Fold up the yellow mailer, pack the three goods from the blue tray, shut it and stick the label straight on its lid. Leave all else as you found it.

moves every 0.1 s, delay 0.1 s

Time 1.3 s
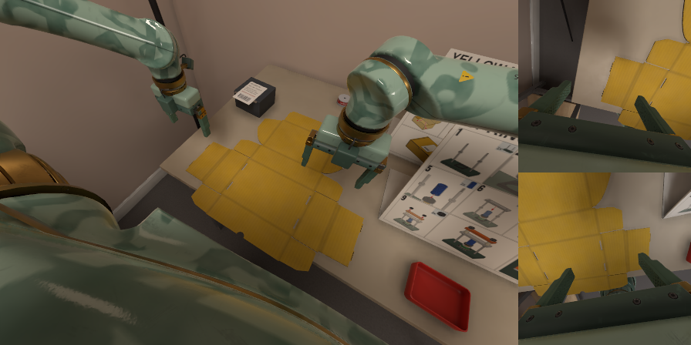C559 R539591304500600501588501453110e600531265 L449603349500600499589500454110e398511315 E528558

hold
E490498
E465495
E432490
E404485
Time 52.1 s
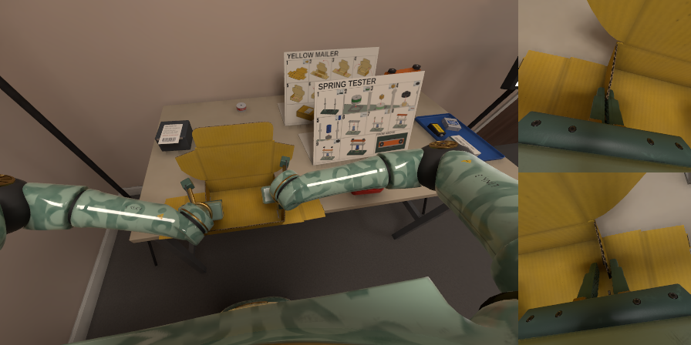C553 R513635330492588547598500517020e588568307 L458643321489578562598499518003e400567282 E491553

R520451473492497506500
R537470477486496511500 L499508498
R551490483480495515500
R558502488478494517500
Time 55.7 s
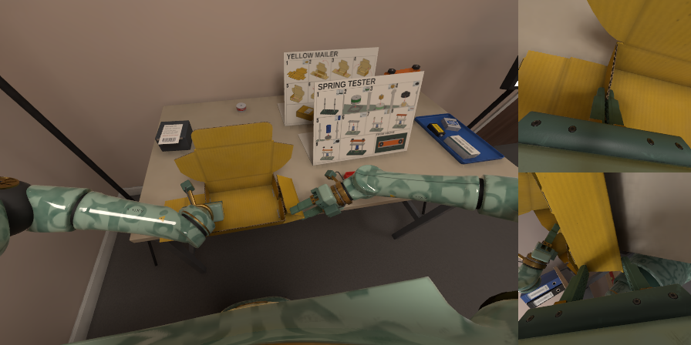C553 R527637313422562486561579510057e619567283 L458643321488578562598499519003e400568282 E491553

R475479513502500488500
R474484515502500486496
R475490515503500484500
R478494514503500483500
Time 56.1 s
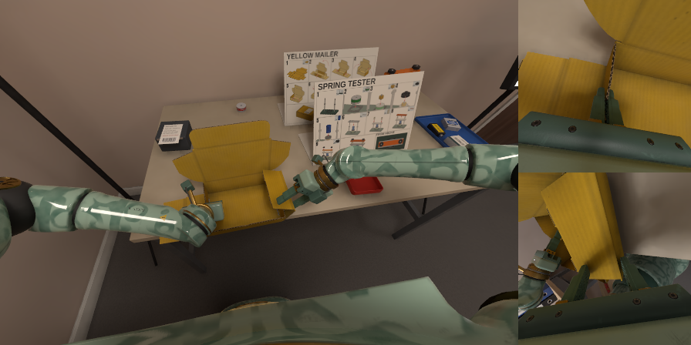C553 R517629318436576488575566512054e613559294 L458643321487578561598500521003e400568282 E491553

R487497509503500488500
hold
R500500502
hold
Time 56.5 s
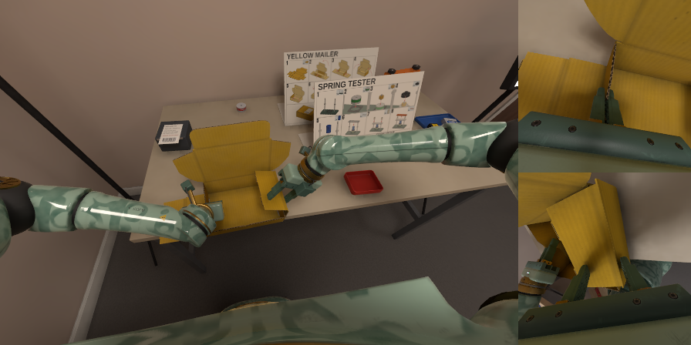C553 R512628321447584490583554514054e604554303 L458643321487578561598500521003e400568282 E491553

hold
hold
R499502504501498491494
R498504507503496481493
R499509507502497479500
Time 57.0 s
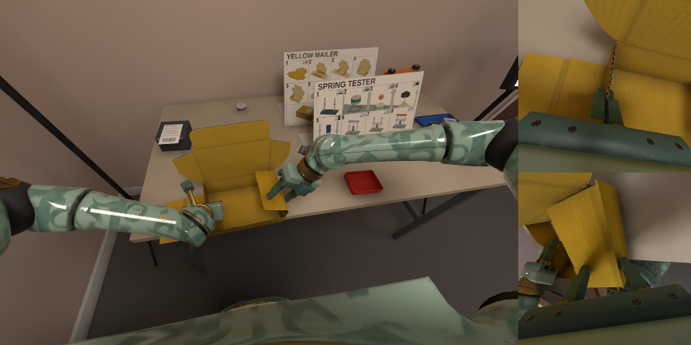C553 R512628322454588490587547517048e598551307 L458643321487578561598500521003e400568282 E491553

R501515505500498481497
R506520502495499479500
R509522499490499476492
R509528494485498474500
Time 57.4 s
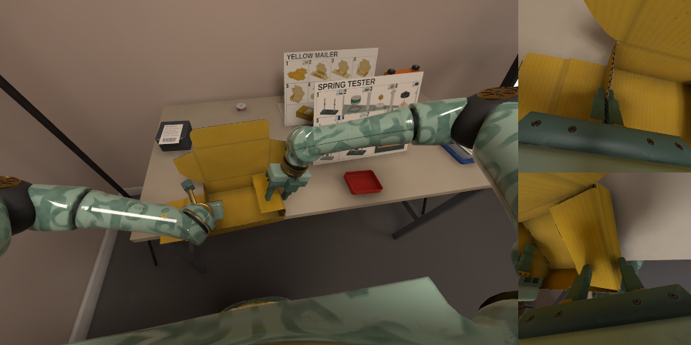C553 R511630323477596487595526520047e588548313 L458643321487579560598500521003e400568283 E491553

R501501502500500500500 L501501502500500500500
R501502502502501502500
hold
R500502501501500499500
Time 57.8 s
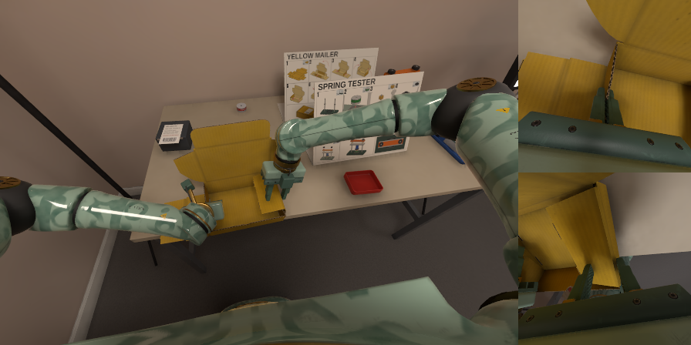C553 R511629322484597481596520520041e584547315 L458643321487579560598500522003e400568282 E491553

R500502500
R500502500500500499506
R501502498503498511500 L500503500
R501501495506495526512 L500506500
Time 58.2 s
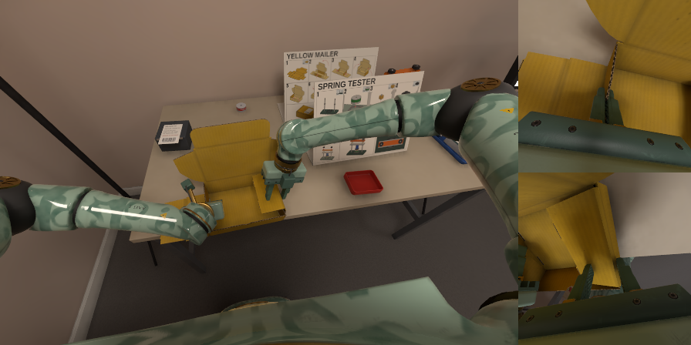C553 R511629322484597482596520520044e584547314 L458643321487579560598500522003e400568282 E491553

R503499485504486523500 L501507500
R503498477501477511513 L500507500
R502499472502471499500
R503502470505471491515
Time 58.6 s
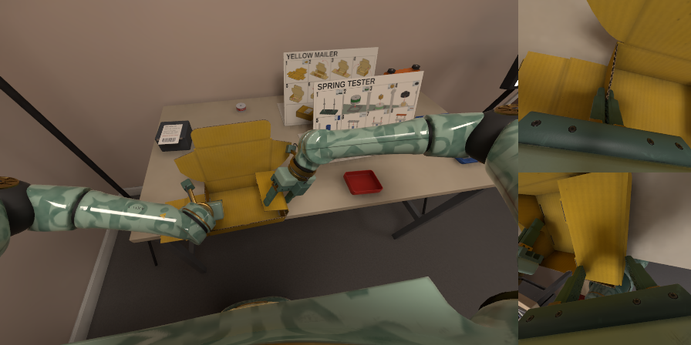C553 R512629317461590480581543540070e597554307 L458643321488579560598499520003e399568282 E491553

R501505477510479485500
R499507488514490482500
R498508497515499482500
R497508501514503484500
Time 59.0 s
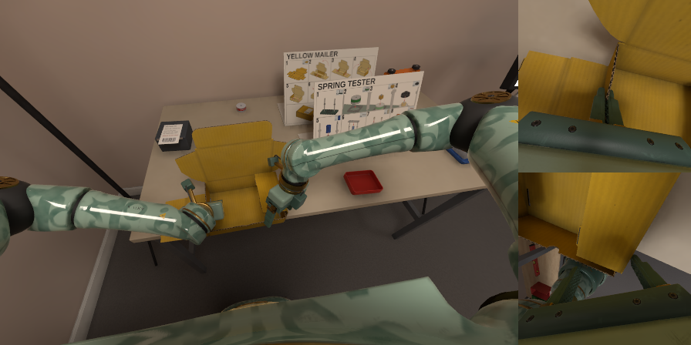C553 R513631307486598486571520568085e587550313 L458643321488579560598499520003e400568282 E491553

R495506504509510489500
R493502507504517495500
R493501509502519499500 L499507501502500501500
R491501510501518501500 L501507500505501502500
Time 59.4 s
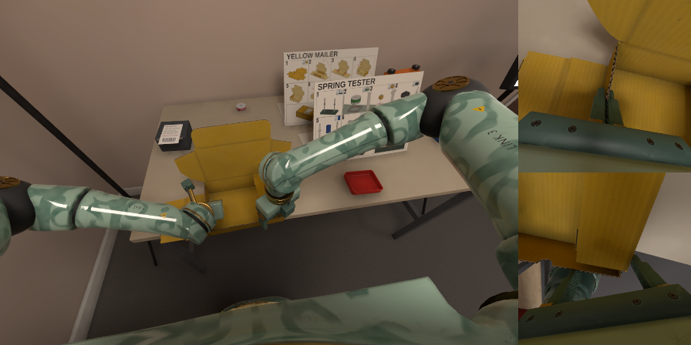C553 R511633308502600499581499559084e575547317 L458643321487580559598500522003e400568282 E491553

R492500510501513501500 L502507500508502502500
R495500508501507500500 L502508500509503501500
L502507500508503502500
R497500505
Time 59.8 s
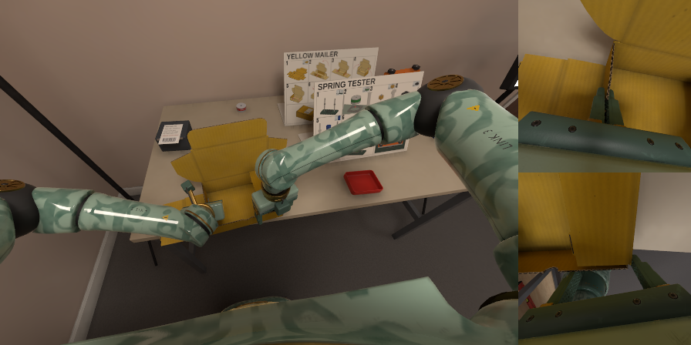C553 R509634310502600499590499544084e573547317 L457644322485577562597500524003e401570282 E491553

hold
R497500505501502501500
hold
hold
R500498503499492504500
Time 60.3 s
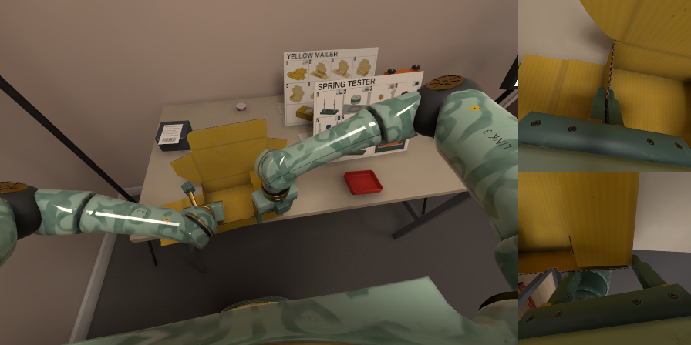C553 R509634310502600499590499544084e573547317 L457644321484576563597501524003e401570282 E491553

R504496503495484509500
R506493505489487517500
R504490510484495524491
R502491518487508523500
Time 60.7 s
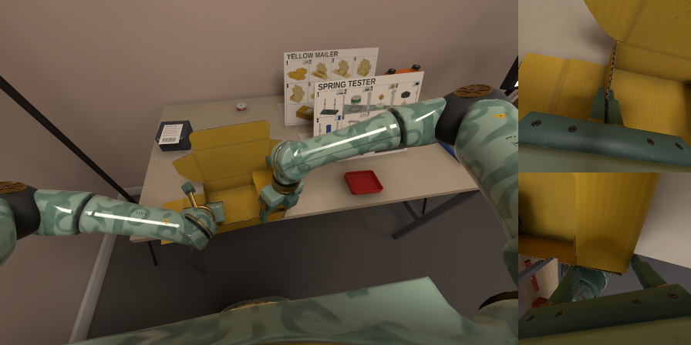C553 R511631311485598486579520558085e583549314 L458643321485576564597500522003e401570282 E491553

R500494523491519517477 L500507500504501501500
R498498525496524510500
R496501523499524505492
R498502513500515502500
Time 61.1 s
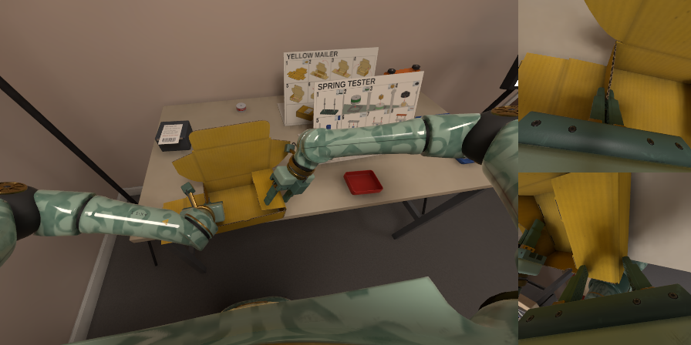C553 R511629320460590483584543533053e597554308 L458643321485575564597500523003e400571281 E491553

hold
hold
hold
R502502500500503493500e490491507
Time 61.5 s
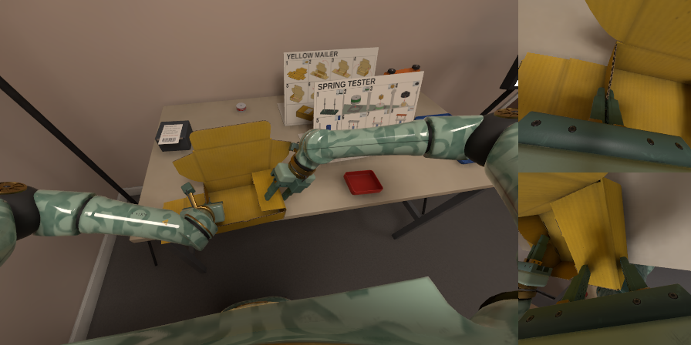C553 R511629322458590487586544525052e598554307 L458643321486575564598500522003e400571281 E491553

R504504500499505486493
R503508501498503484500
R503510501498500485500
R502507500499499491500
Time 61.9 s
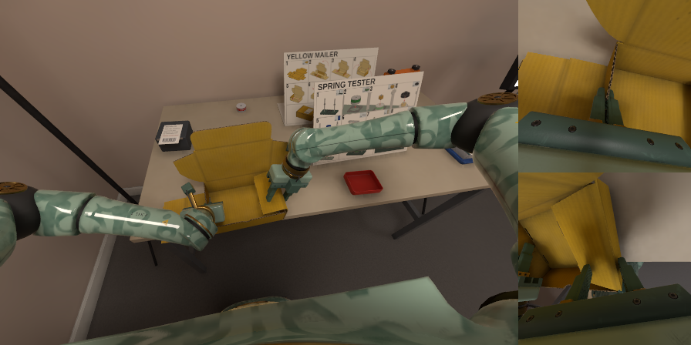C553 R512632322475596487594528520045e591551311 L458644321486575564598500521003e401571281 E491553

hold
hold
hold
hold
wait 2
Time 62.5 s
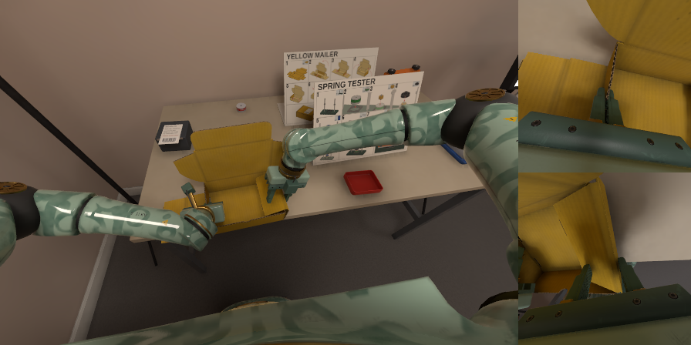C553 R512633322480597487595523521045e587550313 L458643321486575564598500521003e400570281 E491553

R499501501
hold
hold
hold
R503504499496500492500
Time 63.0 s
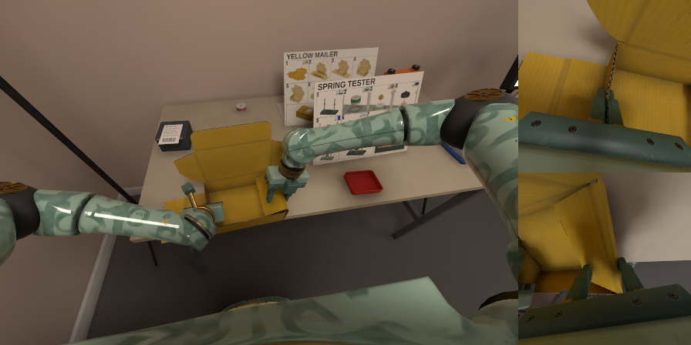C553 R512633322480597486595523521045e587550313 L458644321486575564598500521003e400570281 E491553

R505509498492500484492
R504514495487499480500 L499508500
R502518492484497481487
R502518490484497487500
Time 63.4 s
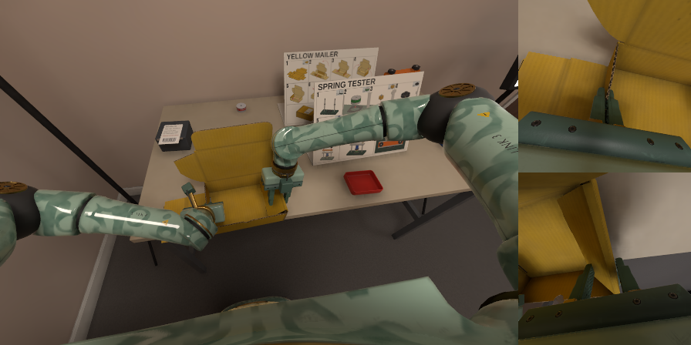C553 R514638321502596472598504520031e571551317 L458644321487575564598500521002e401570281 E491553

R503516490486499494497
R504510493492500498500
R503505497498500499484
R503501500
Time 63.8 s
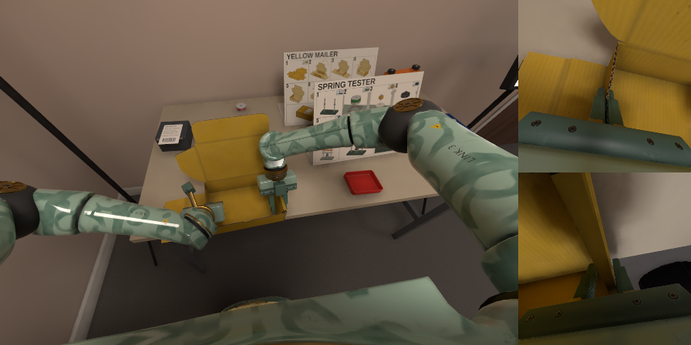C553 R515643317510590457598499522023e566556316 L458644321487576564598499521003e400570281 E491553

R505501500500500499490
R505500501500500498491
R504500501501500497492
R503499501501499498493
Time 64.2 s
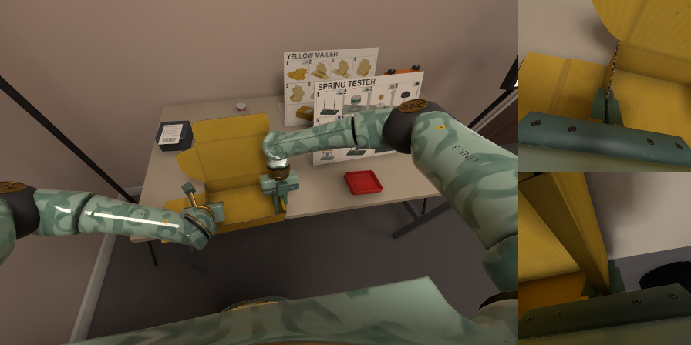C553 R516643317509589456598501521013e568556316 L458644321487576564598499521002e401570281 E491553

R501499500501499498495
R501498500501499498495
hold
hold
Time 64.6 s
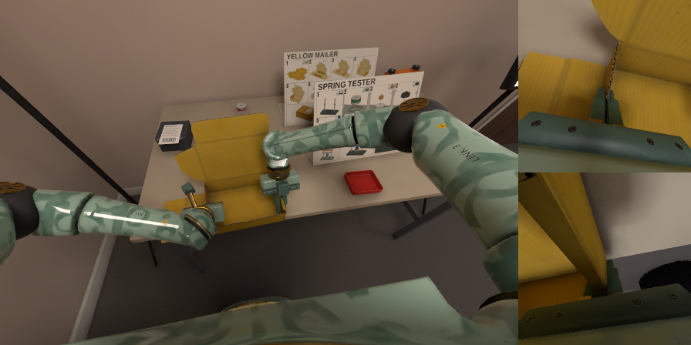C553 R517642318510590457598499521009e568556316 L458644321487575564598499521002e400570281 E491553

hold
L498507502503499502512
L498508503
R501499500 L498509505
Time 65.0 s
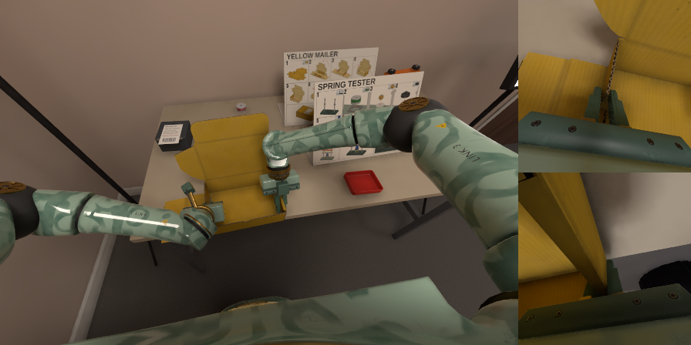C553 R516642317510590457598499521009e568556316 L458644322487575564598499521014e400570281 E491553

R501499500 L498509506
hold
hold
hold
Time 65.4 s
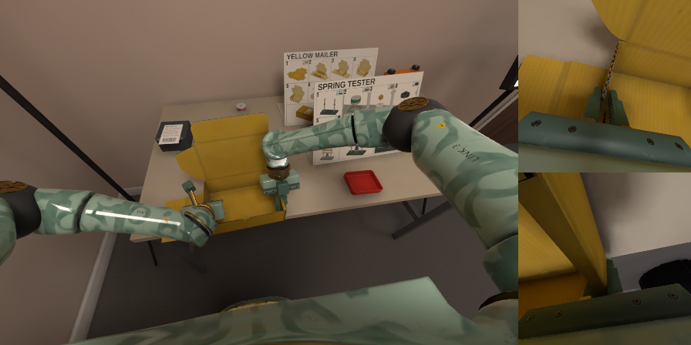C553 R517642318510589456598499521008e567556317 L458644324487575564598499521015e401570282 E491553

R501502501501499500508
R501504501
R501506502
R501508502
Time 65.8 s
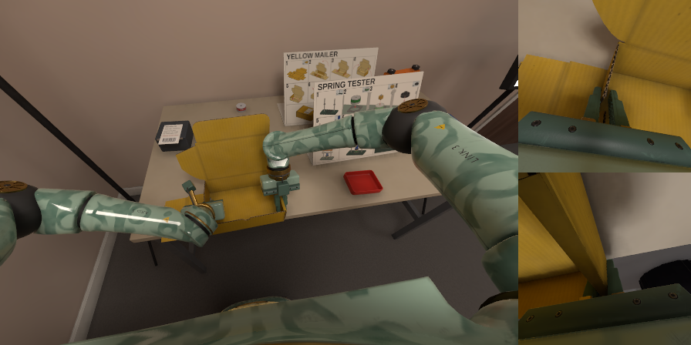C553 R517643317510589456598500521009e568556316 L458644324487575564598500521014e401570282 E491553

R501509501
R501510501 L498508502
R501509500
R501509500
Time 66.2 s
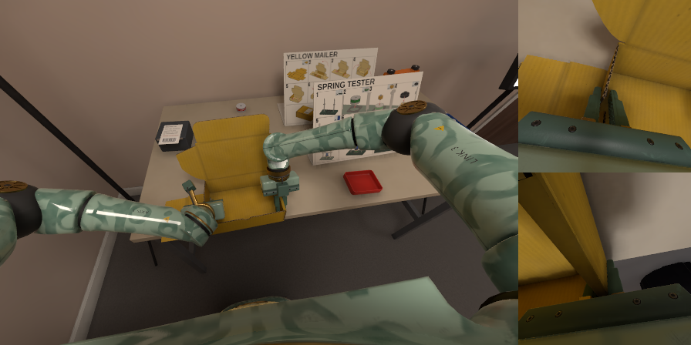C553 R516644318509590458598500521009e568557317 L458644324486575564598500521014e401570282 E491553

R501510500
R501510499
R502510499
R502511499
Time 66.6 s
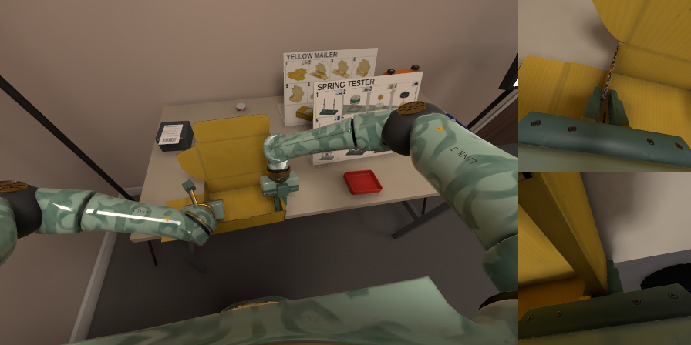C553 R516645319509591459598500521009e568557317 L458644324486575564598500521015e401570282 E491553

hold
hold
R502511498
hold
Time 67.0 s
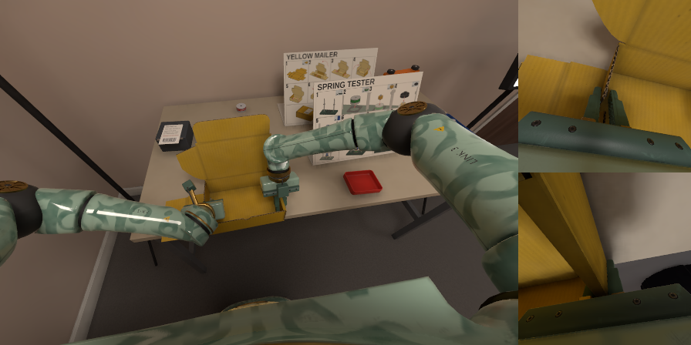C553 R516645319508591460598500521009e568557317 L458644324486575564598500521015e401570282 E491553

R502511498
hold
R502511498
hold
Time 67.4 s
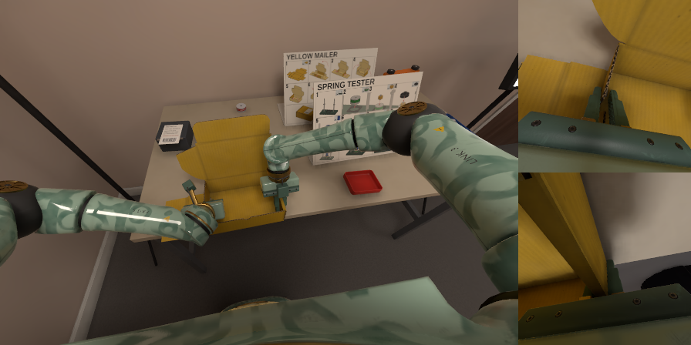C553 R516646319508592461598500521009e568557317 L458644324486575564598500521015e401570283 E491553

R502512498495499497510
hold
hold
hold
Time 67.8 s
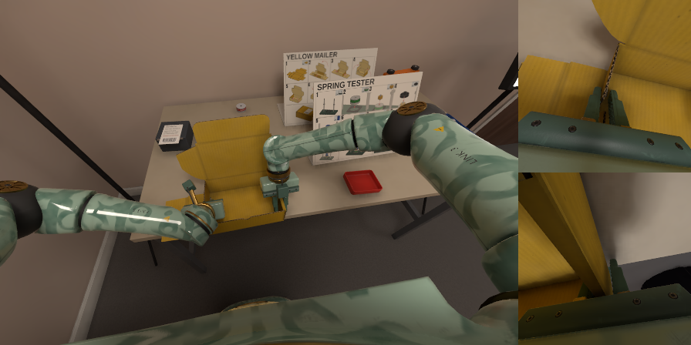C553 R516646319509592463598499521019e568557317 L458644324486575564598500521015e401570283 E491553

R502510496493499498480
hold
hold
R502510496
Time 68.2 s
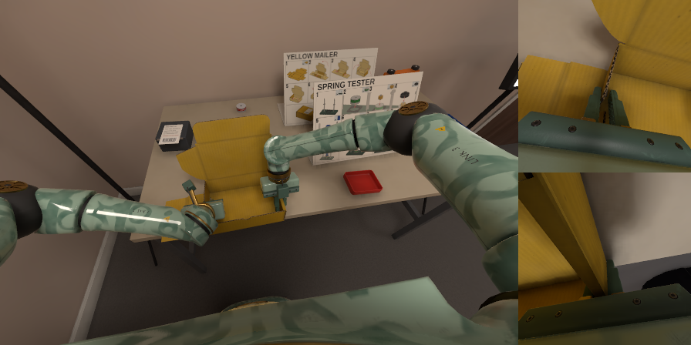C553 R516646319508593463598500521009e568557317 L458644324486575564598500521015e401570282 E491553

R502511496
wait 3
L499501502500500500500
hold
hold
L500502502
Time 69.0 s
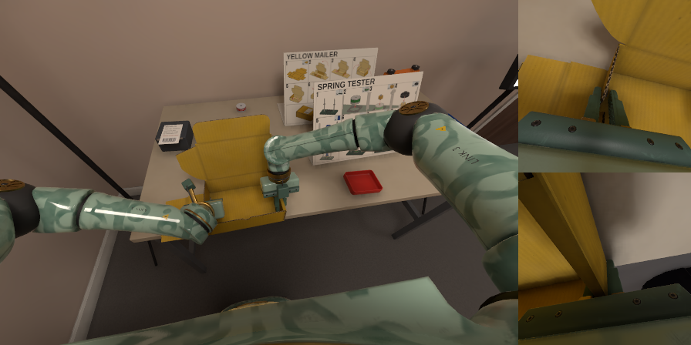C553 R516646319508593463598500521009e569557316 L458644324487576563598500521014e400570282 E491553

L500501502500500500500
hold
hold
hold
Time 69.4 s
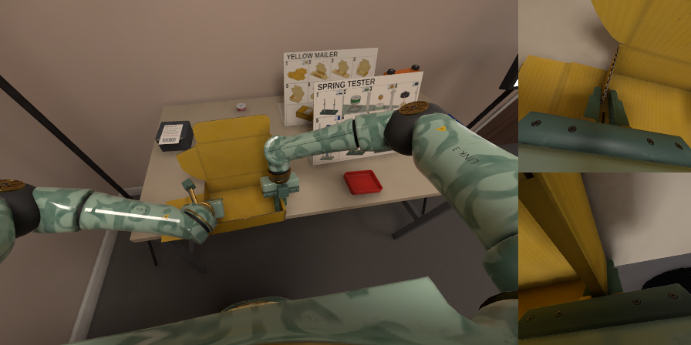C553 R516646319508592463598500521009e569557316 L458644324486576563598500521015e400570282 E491553

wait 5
R502508496 L500501501500500500508
R502505496 L500497500501500501500
L501479492503500501500
R502505496493499497500 L502460481501501499500e488487498
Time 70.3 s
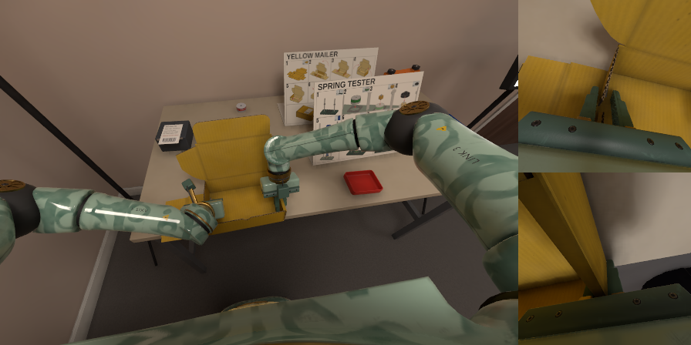C553 R516646319508592462598500521009e569557316 L458643324486576564598500521023e401570282 E491553

L500454471488503494500e476469496
L494457464476505489500
L477473463475507483500
L460492466478507478500
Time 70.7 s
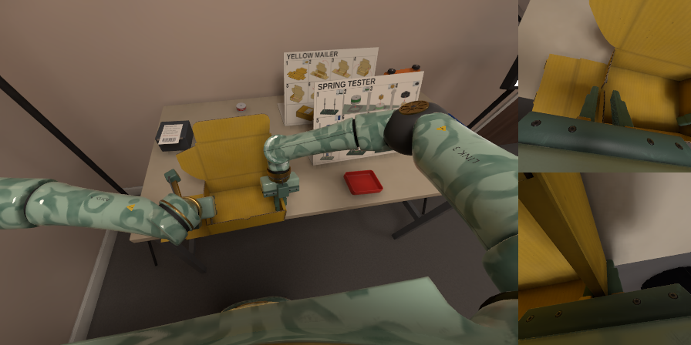C553 R516645319508592462598500521009e568557316 L457625312496586552598495517023e390558278 E491553

L451503470482507477500
L450509474486507477490
L453521479488505478500
L457534483490502480487
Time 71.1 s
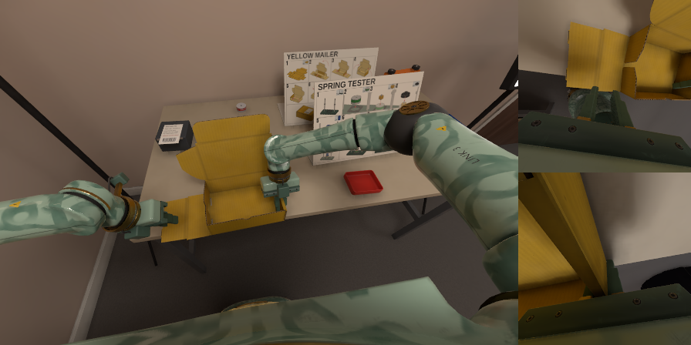C553 R516646319508592462598500521009e569557316 L438624298529592525594467512013e366549245 E491553

L460543487492501483500
L464546489493501486500
L478531494496500491500
L493511498
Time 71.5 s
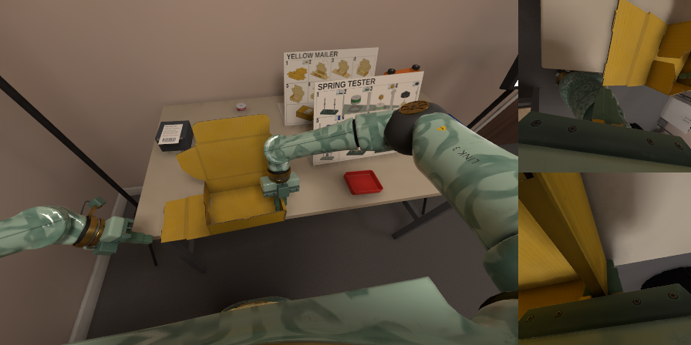C553 R516646319508592462598500521009e569557316 L421642291554584513582445515000e364552234 E491553

L499501500
hold
hold
hold
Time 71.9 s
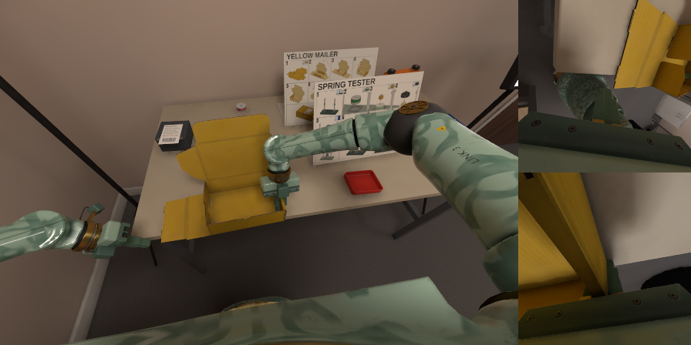C553 R516646319508592462598500521009e569557316 L419644291556582512580443516000e364553234 E491553

L507509501
L514519502
L516522504
L516518504
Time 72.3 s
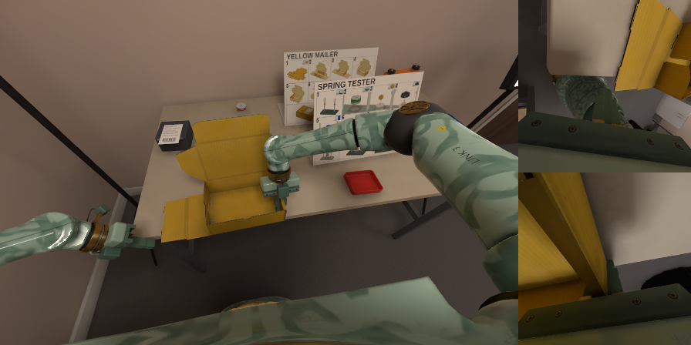C553 R516646319508592462598500521009e569557316 L423649291556582512580443516000e366557239 E491553

L513503502
L510486502e499491503
L511473503
L516466505500500499520
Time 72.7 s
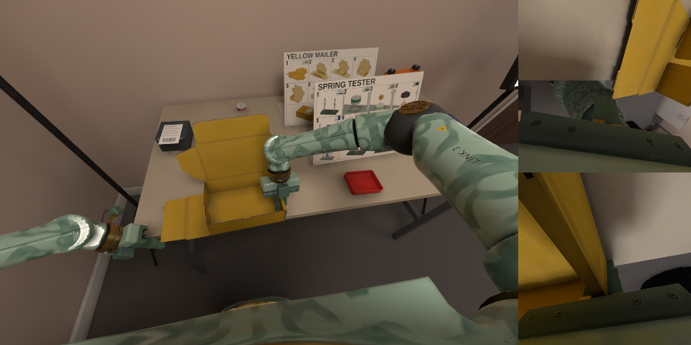C553 R517646319508592462598500521009e569557316 L428650292556582512581443516000e366557241 E491553

L522469506501500495500
L524476505501500490534
L525488505502501487500
L526499506503501487505
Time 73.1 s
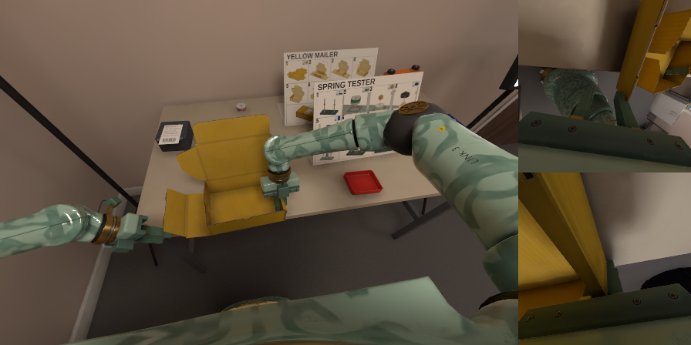C553 R517646319508592462598500522009e569557316 L435637293561578513576438516049e365553239 E491553

L522510505502500490500
L516517503501500493500
L515519503501500494500
L515518503501500494500
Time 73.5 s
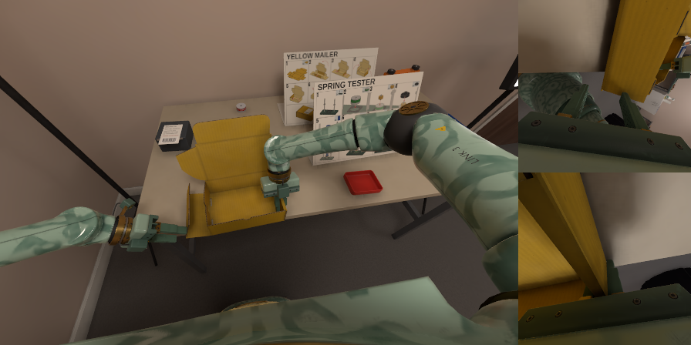C553 R517646319508592463598500522009e569557316 L444640295572567515566426514054e368560242 E491553

L516510503501500495500
L517500503501501496500
L514487504
L509478505500500500503e497486508
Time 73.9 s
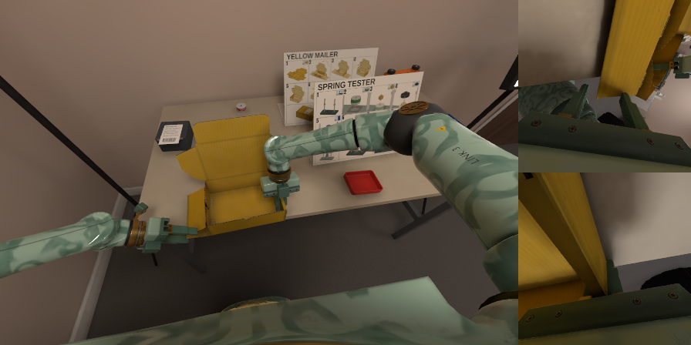C553 R517646319508592462598500521009e569557316 L452643297578561516559420512054e370566245 E491553

L511475510499500504500e499476520
L517476516498500509500e505470534
L520479521498500512500
R502506495 L519484523497500514496
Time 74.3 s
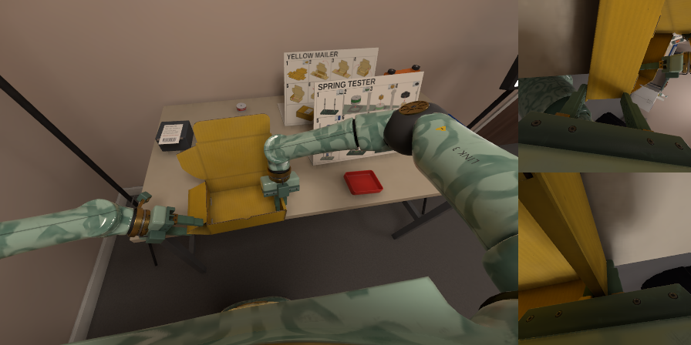C553 R517646319508592462598500521009e569557316 L456634300574566515565425513058e371557253 E491553

L517489523497500516500e526468547
L515493522497500517500e527478539
L509496515499499512500e518489523
L503498507500499505500
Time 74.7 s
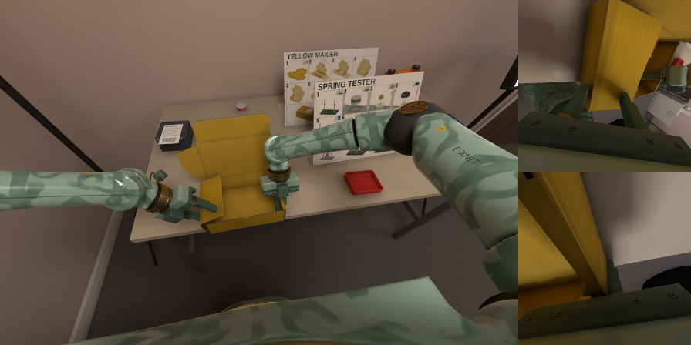C553 R516646319508592462598500520009e569557316 L464629309557582511580442516054e381544272 E491553

hold
L500500501
hold
hold
L501503501499500508500
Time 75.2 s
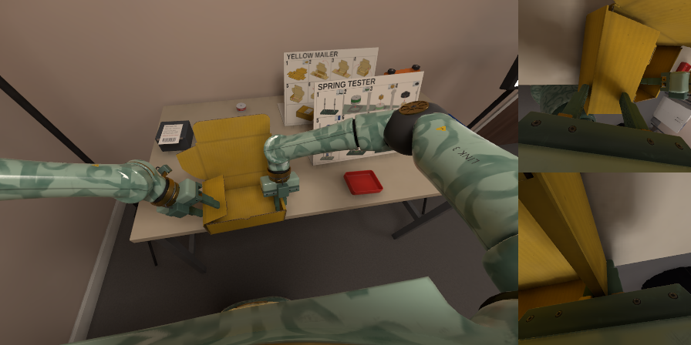C553 R516646319508592462598500521009e569557316 L464629310553584511582446517054e382543274 E491553

L501507501496500517492e523489523
L501511501491501520500e531490528
L500514499488501519500
L500510499491500512500
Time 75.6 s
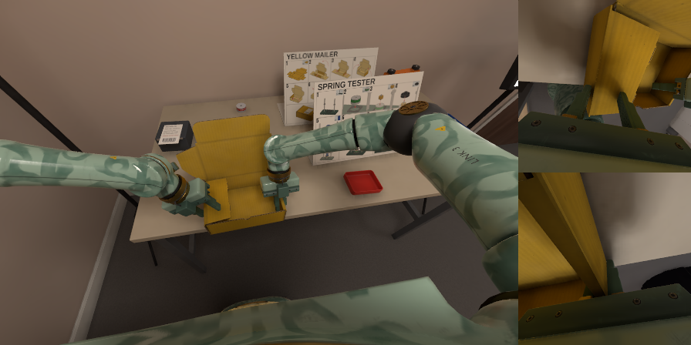C553 R516646319508592462598500521009e568557316 L464632310535593504591464520046e390540282 E491553

hold
hold
hold
hold
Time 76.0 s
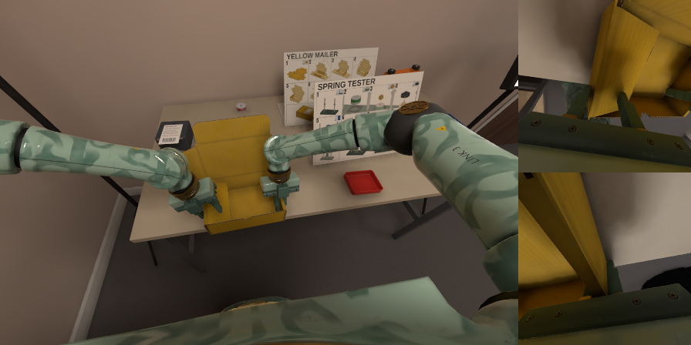C553 R516646319508592462598500521009e569557316 L465634310526597497594476522046e397539287 E491553

L497505498494501506497
L496510495487502512500
L499515493480503514494
L503518490477504511488e537523517
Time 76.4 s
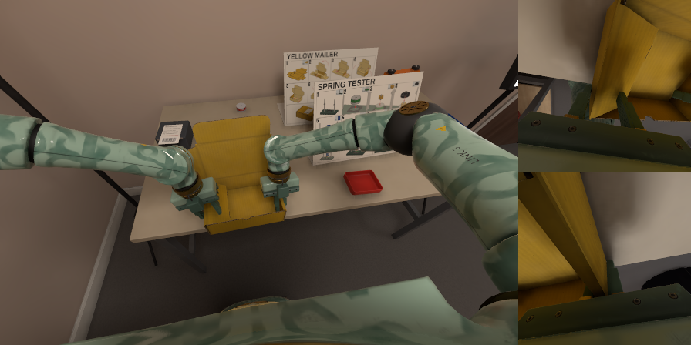C553 R516646319508592463598500521009e569557316 L464636309515598484597489522038e406540292 E491553

L503519488480503505500e523530508
L502520486484501500494e510532501
L500514490491500499496e503522498
L499507495497500500484e501509499
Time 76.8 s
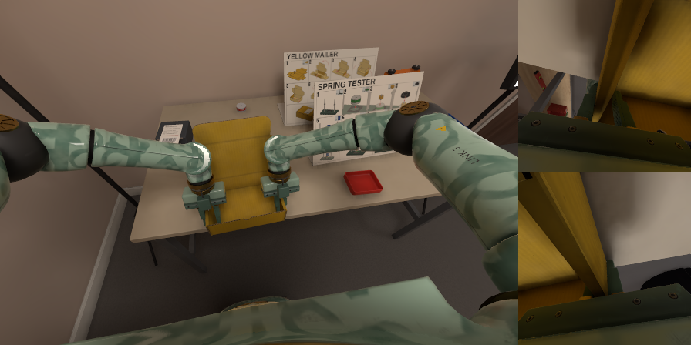C553 R517646319508592463598500522009e569557316 L465642304509591459598500521028e412551293 E491553

L496505497
L494503498499500500490
L494503498499500502490
L495502498499500503490
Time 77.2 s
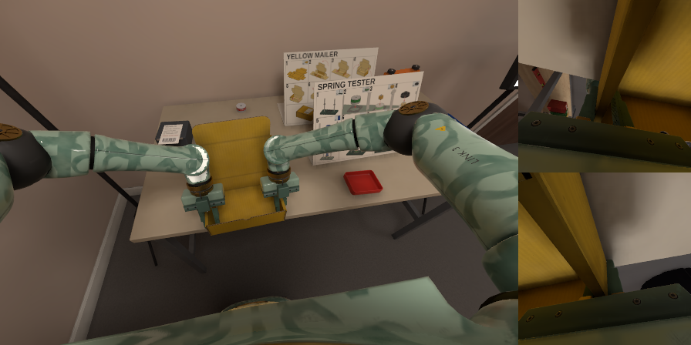C553 R516646319508592463598500521009e569557316 L464643304511590458598498520023e410551293 E491553

L496502498500501503490
L497501498500501503490
L497501498499500503490
L498501498499500503491
